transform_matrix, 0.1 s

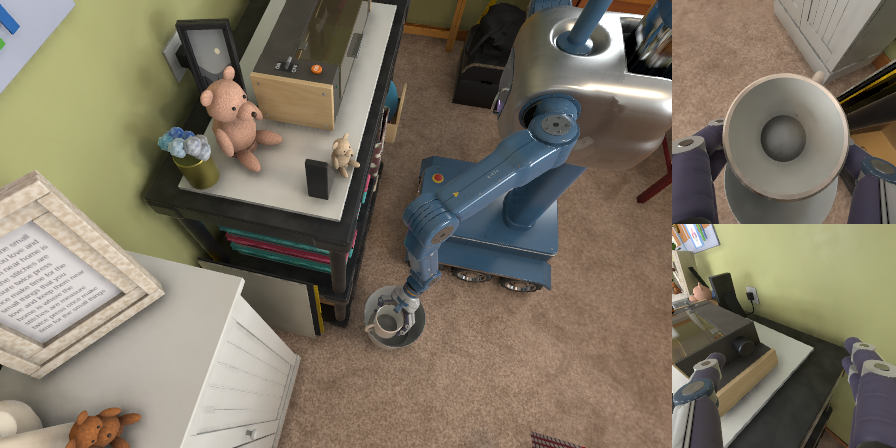R 668 -240 1120, 68 66 -33, 68 -73 -7, 126, tips 0 -75 146, 12 74 147, -12 74 147. L 328 571 363, 28 50 -82, 87 -49 1, 82, tips 0 51 146, 12 -48 147, -12 -48 146. Camera 416 863 1628, 12 -42 -90, -97 -24 -2
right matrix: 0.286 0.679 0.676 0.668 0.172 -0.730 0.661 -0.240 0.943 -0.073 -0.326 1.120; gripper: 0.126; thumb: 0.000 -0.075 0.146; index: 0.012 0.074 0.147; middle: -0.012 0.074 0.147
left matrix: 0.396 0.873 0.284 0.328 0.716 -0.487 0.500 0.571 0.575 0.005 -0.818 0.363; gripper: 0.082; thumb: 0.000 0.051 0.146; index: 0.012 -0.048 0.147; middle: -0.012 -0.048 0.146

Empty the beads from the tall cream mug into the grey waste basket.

done
